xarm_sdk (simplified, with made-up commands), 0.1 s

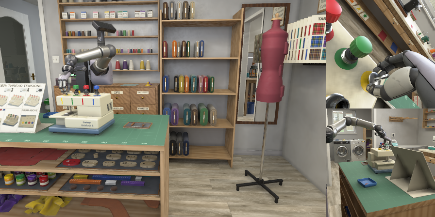R 74 -686 227, 0 0 -100, -8 -100 0, 22, tips 13 22 104, 20 56 105, 5 57 105, -9 35 51. Base. Camera 722 -1871 388, -7 98 -21, 100 8 0
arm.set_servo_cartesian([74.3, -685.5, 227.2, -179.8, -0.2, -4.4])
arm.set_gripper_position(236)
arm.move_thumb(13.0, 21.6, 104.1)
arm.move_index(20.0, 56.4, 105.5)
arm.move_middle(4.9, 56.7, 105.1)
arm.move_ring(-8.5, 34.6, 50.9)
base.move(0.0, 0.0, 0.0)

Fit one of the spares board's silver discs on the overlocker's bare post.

arm.set_servo_cartesian([73.7, -685.4, 221.2, -179.9, -0.2, -4.4])
arm.set_gripper_position(204)
arm.move_thumb(13.0, 22.6, 104.1)
arm.move_index(20.0, 55.4, 105.5)
arm.move_middle(4.9, 55.7, 105.1)
arm.move_ring(-8.5, 34.7, 50.8)
base.move(-0.1, 0.0, 0.0)
